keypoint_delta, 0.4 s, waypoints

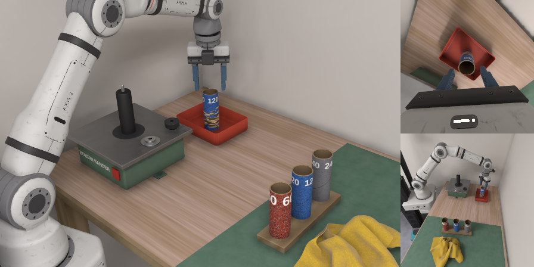R -8 634 1378, -1 100 -1, 100 0 -8, 62. Camera 773, -3 50 87, 100 6 0

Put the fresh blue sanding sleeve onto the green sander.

R532471427509500532490500468
